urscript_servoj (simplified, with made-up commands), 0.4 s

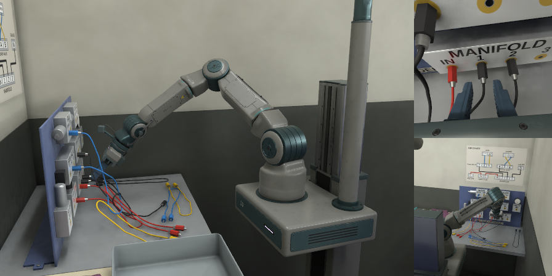R joints 76 55 57 101 100 -17 -148, 622 -336 112, 66 -8 -74, -13 -99 -1, 28. Torso joints 520. Base. Camera 648 1034 555, -30 -92 -23, -95 31 -1
servoj([1.3274, 0.9590, 0.9954, 1.7647, 1.7461, -0.2955, -2.5791])
rq_move(189)
set_torso([0.520])
set_base([0.000, 0.000, 0.0000])

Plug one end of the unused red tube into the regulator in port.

servoj([1.2879, 0.8165, 0.9878, 1.9834, 1.2220, -0.4992, -1.6549])
